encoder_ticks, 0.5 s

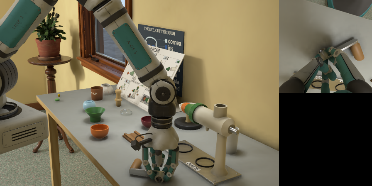R joints 49 31 115 0 34 -81, 368 -356 22, -1 1 -100, 85 53 0, 23, tips 0 28 100, 18 -6 151, 9 13 147, -10 12 147, -19 -7 152. Torso joints 698. Base. Camera -332 -934 532, 70 66 -28, 69 -73 0
2607,2400,3359,2046,2439,1130,23,0,28,100,18,-6,151,9,13,147,-10,12,147,-19,-7,152,698,0,0,2048

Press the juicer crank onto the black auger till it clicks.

2607,2341,3361,2048,2494,1129,8,0,28,100,8,-3,146,8,8,144,-8,8,145,-9,-3,148,698,0,0,2048
